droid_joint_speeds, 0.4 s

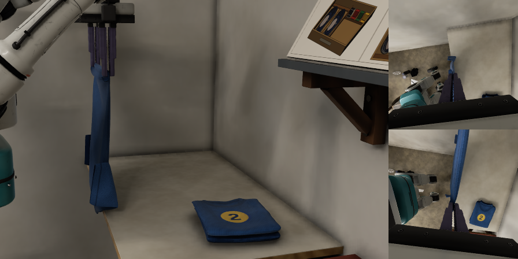R joints 135 8 -99 78 -46 98 -7, 387 6 374, 0 0 -100, 97 -23 0, 6. L joints 141 42 -118 82 124 -105 112, 452 289 373, -1 1 -100, 97 -22 -1, 4. Torso joints 337. Base. Camera -38 -1137 489, 50 84 -21, 86 -51 2

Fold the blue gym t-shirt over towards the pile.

[-0.13, -0.01, -0.07, -0.17, -0.12, 0.01, -0.18, 0.94, -0.16, -0.18, -0.04, -0.28, -0.02, 0.10, -0.14, 1.00, 0.002, 0.000, 0.000, 0.000]
